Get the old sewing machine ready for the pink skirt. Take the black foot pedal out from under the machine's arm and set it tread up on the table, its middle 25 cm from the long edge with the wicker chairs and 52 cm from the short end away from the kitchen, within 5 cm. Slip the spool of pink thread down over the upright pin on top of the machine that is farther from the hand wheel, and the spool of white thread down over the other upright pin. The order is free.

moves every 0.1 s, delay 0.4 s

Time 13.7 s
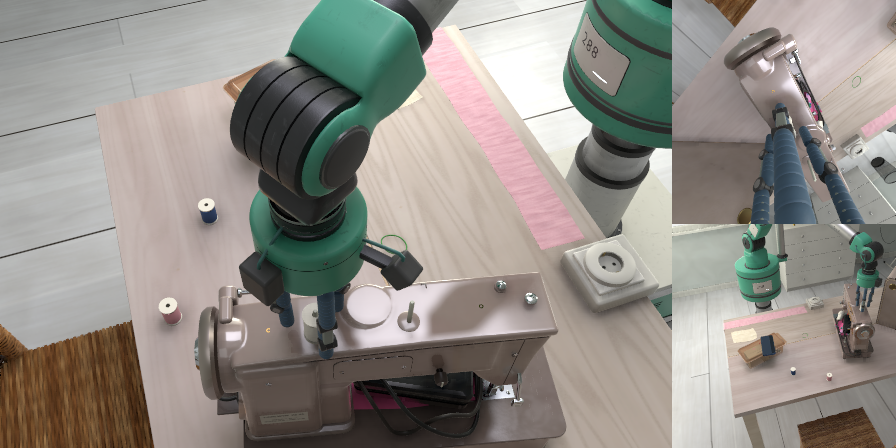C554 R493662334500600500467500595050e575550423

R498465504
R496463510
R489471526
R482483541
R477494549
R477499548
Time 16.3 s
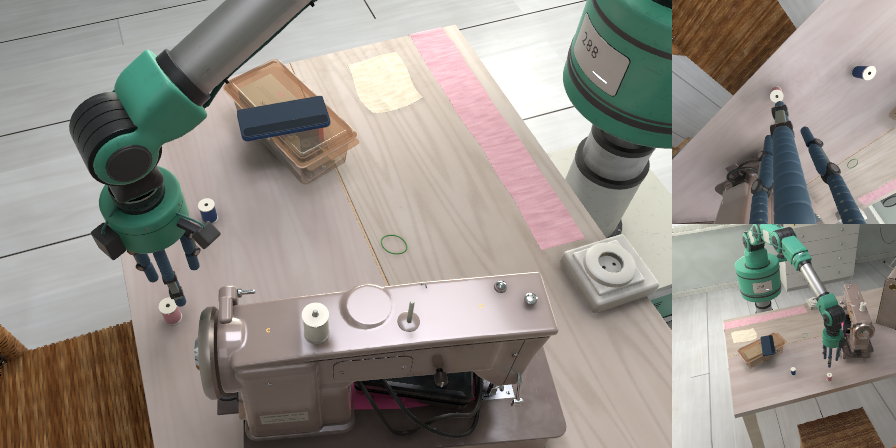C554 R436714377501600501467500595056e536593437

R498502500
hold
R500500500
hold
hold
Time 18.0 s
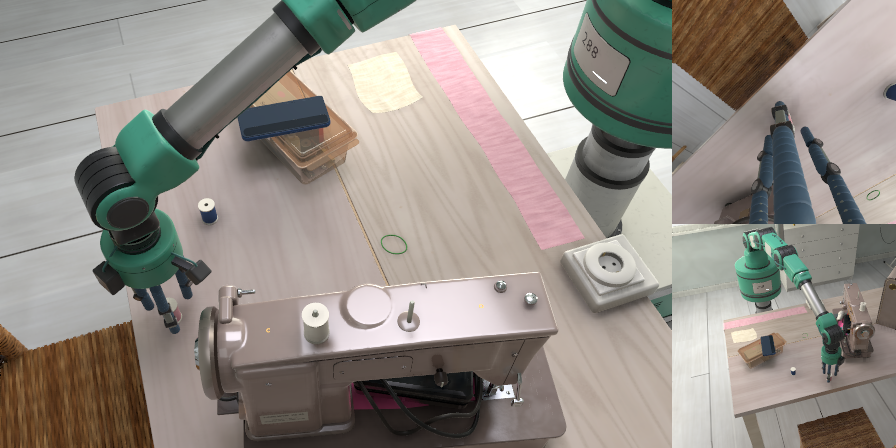C554 R431734377500600500467500595056e532611436

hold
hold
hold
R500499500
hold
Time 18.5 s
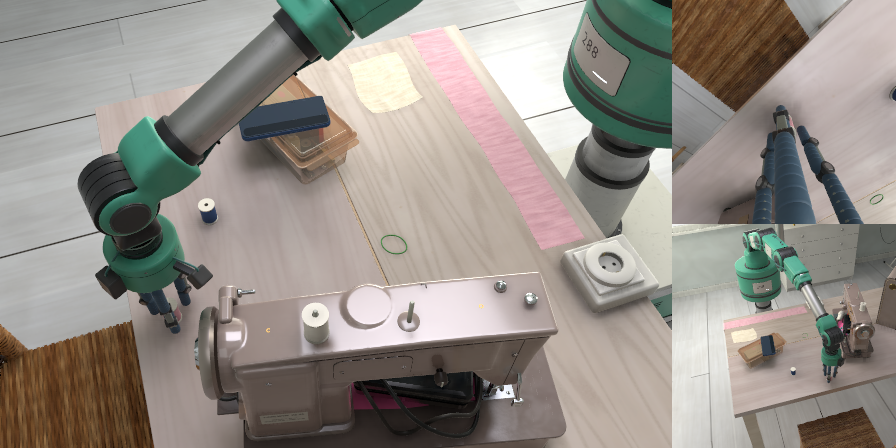C554 R431736377500600500467500595028e532612436

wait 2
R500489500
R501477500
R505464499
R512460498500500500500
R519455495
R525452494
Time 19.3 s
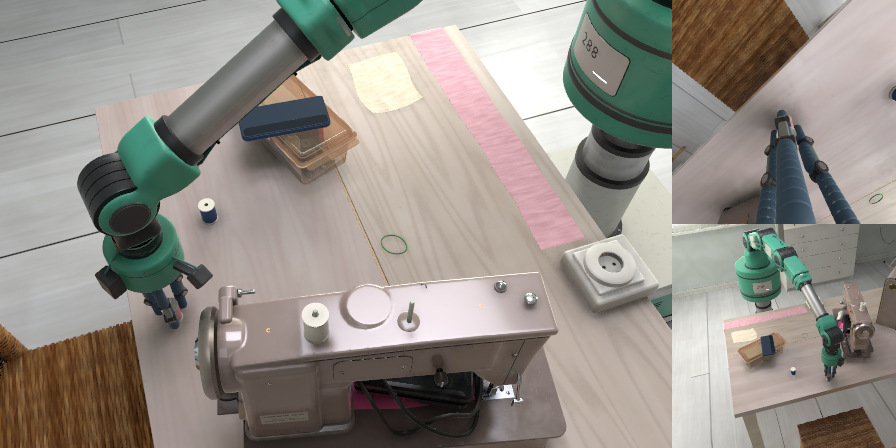C554 R431733377500600500467500595027e533608437

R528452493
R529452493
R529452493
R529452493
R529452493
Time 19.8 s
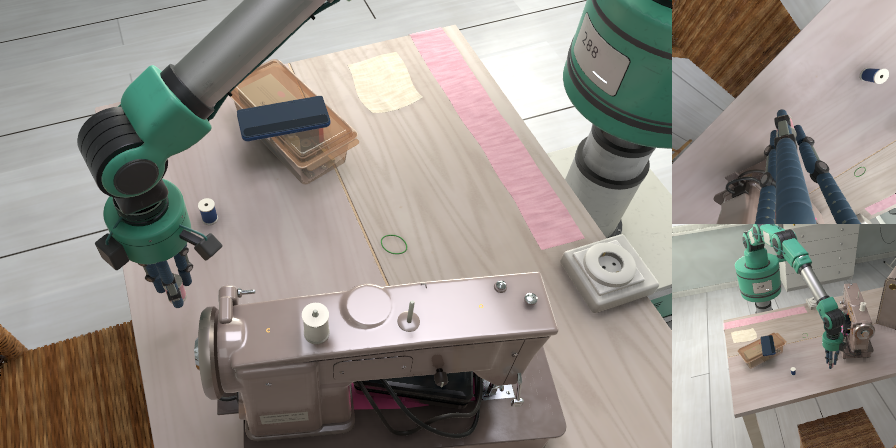C554 R440711375499600500467500595029e541582437

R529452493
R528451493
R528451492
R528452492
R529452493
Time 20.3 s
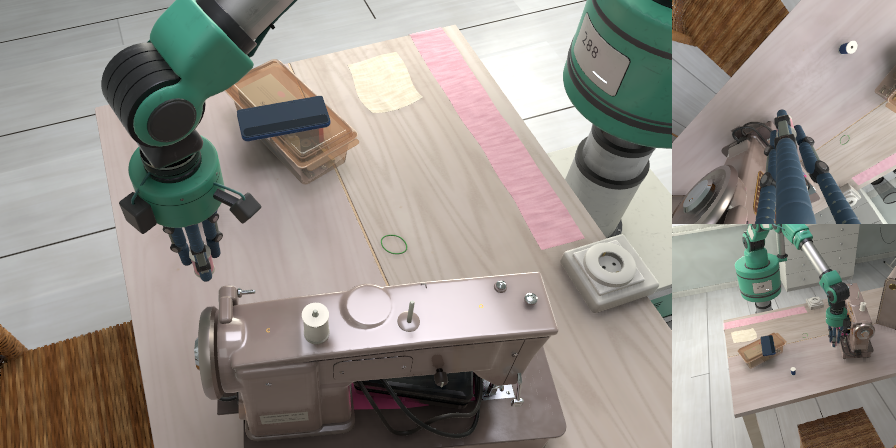C554 R455685371499600500467500595028e554559438

R529451492
R530452492
R531455489
R535460485
R537468480
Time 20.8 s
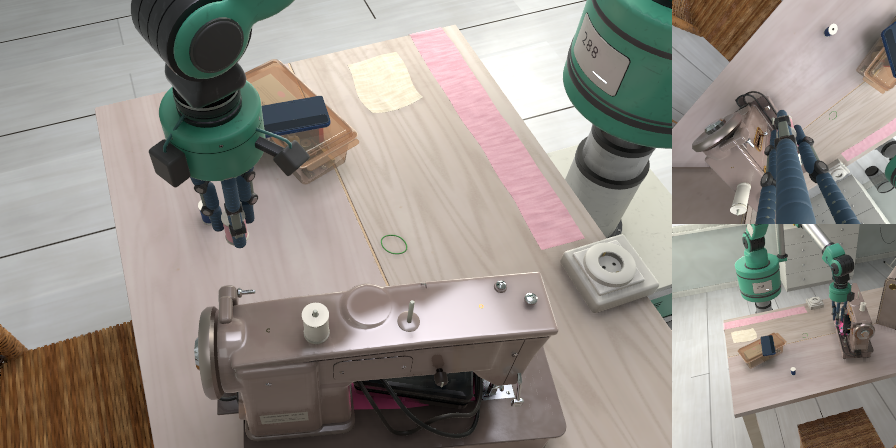C554 R470660367499600500467500595027e568542441

R539476476
R539485472
R540493469
R539499468
R537502469
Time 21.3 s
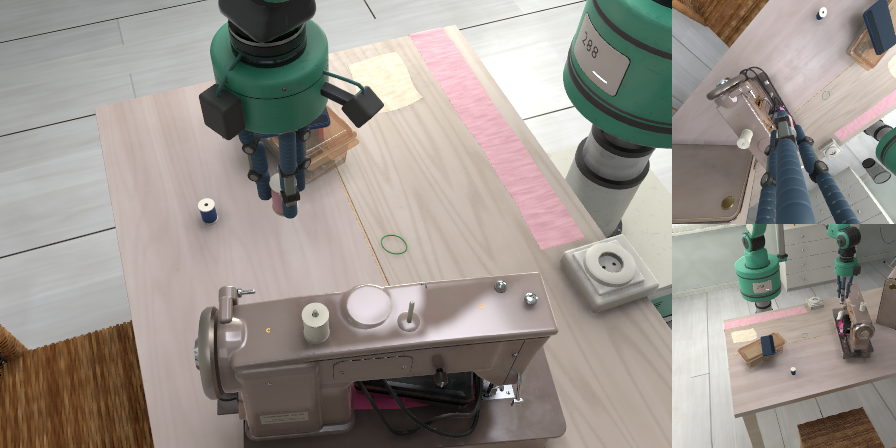C554 R488639360499600500467500595027e581530442

R532503473
R527503477
R518501484
R511500491
R505500496
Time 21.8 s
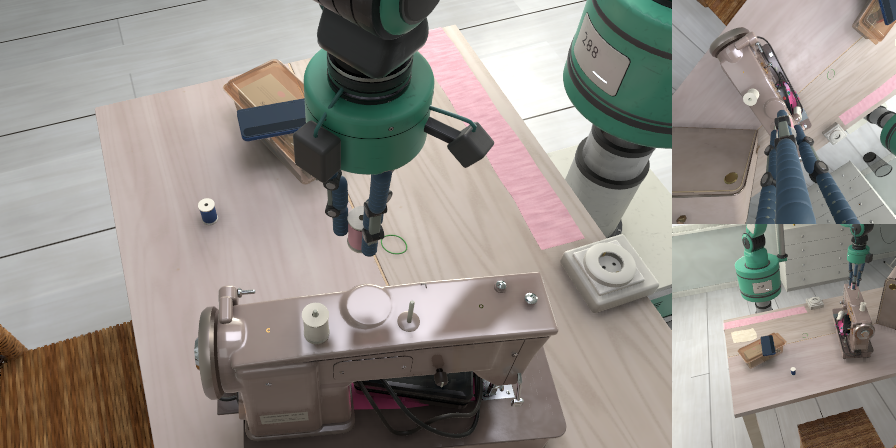C554 R508637343500600501467499595027e590529435

hold
hold
hold
hold
hold
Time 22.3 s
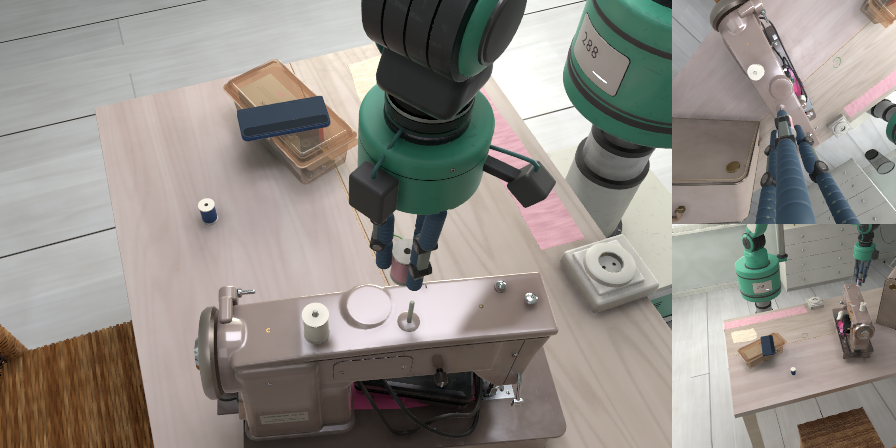C554 R516638337500600500467500595027e592529433

hold
R504507499
R507514498
R507519497
R505518498
R502516499
R501512500
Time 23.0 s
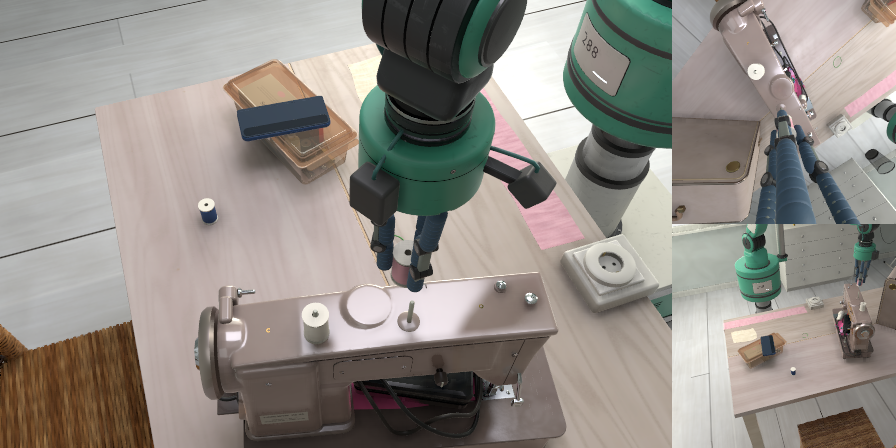C554 R517640337500600500467500595027e592530432

hold
R500501501
hold
R500500500
hold
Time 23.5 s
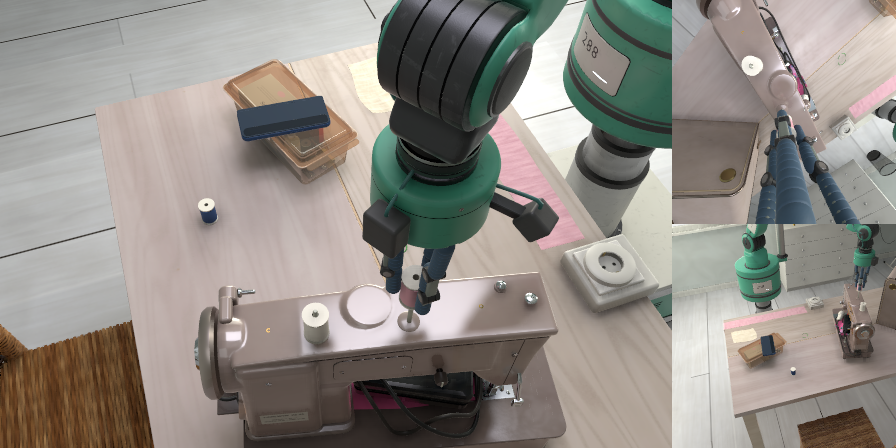C554 R518648336500600500467500595027e592532431

hold
R500502500
R500505500
R500506500
R500505500
hold
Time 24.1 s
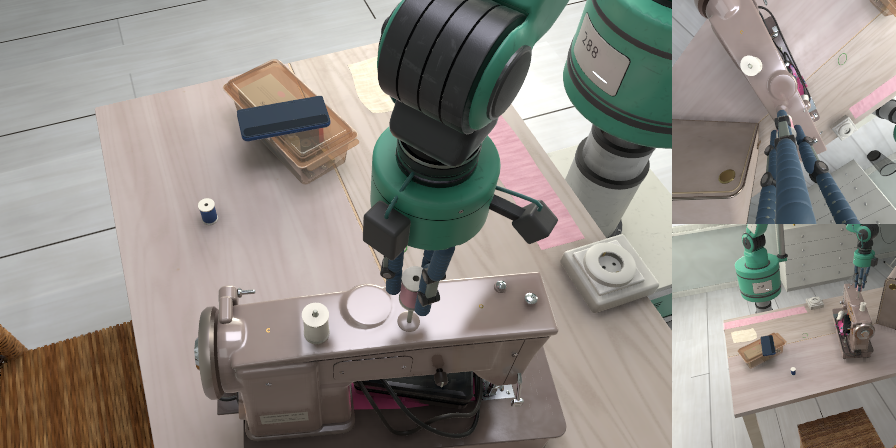C554 R518649336500600500467500595027e592532431

R500501500
hold
hold
R500508500
R500516500
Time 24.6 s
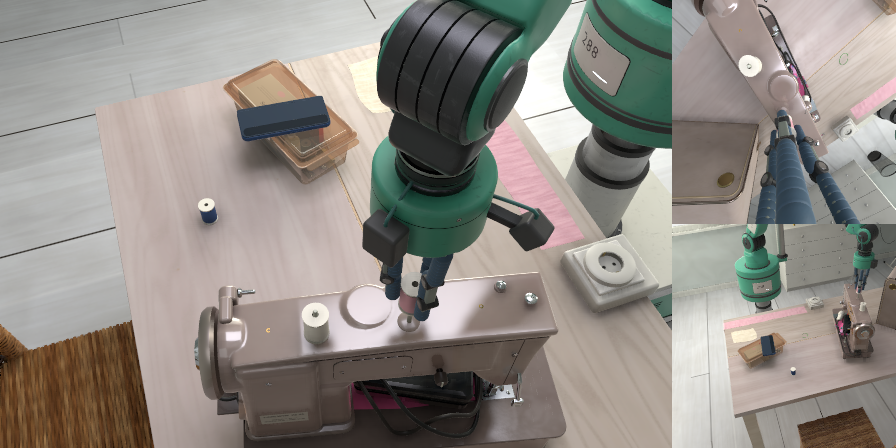C554 R518651336500600500467500595027e592532430

R500519500
R500514500
R500511500
R500509500500500500523
R501505500
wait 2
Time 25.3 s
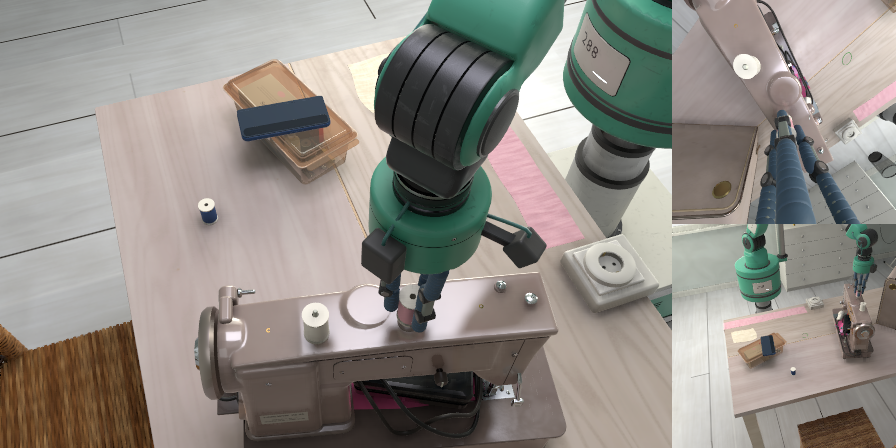C554 R518658336500600500467500595027e590535429

hold
hold
hold
hold
R500489501
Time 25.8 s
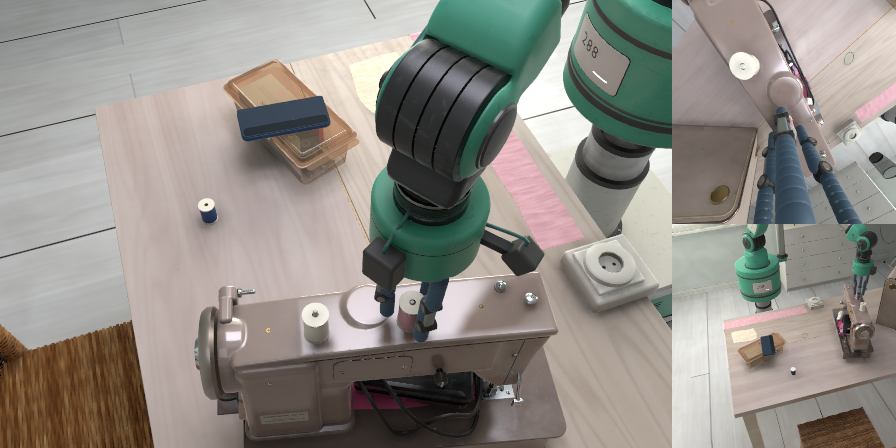C554 R518660336500600500467500595051e590536428

R500477501499500500505
R499466504
R499465510498501500495
R499474520492503499500
R500487533486505498479
R499497540483507498500
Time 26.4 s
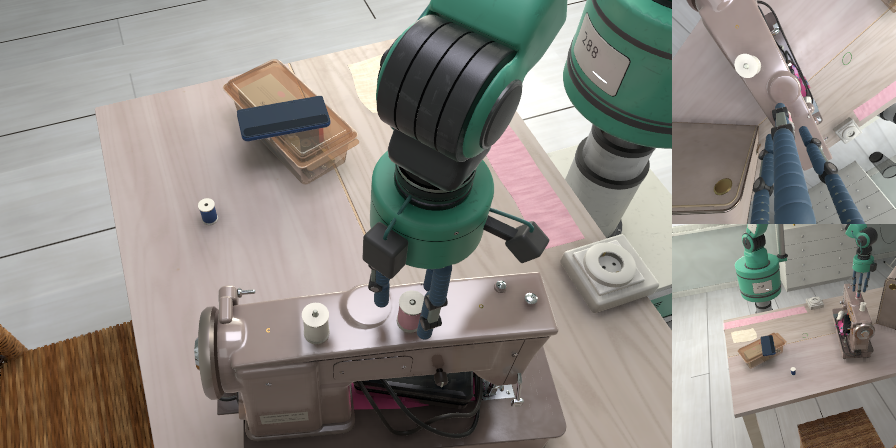C554 R518652337500600499467501595051e592532431

R498502541483507498478
R499507538483507498500
R499513534482507498494
R500519525482506498500
R500524518483506498497
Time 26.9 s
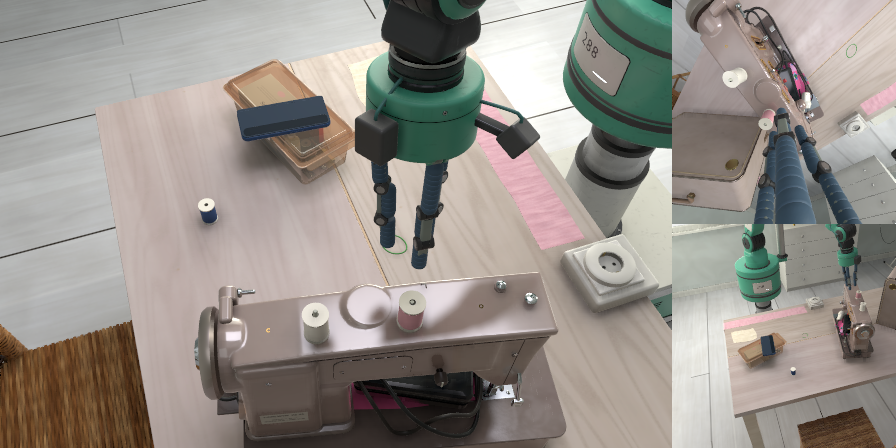C554 R518645353501597476477524594024e598518453

R500528511483507498500
R501531507482507498496
R501536503482507499500
R501541499482507499500
R502543496482507498500
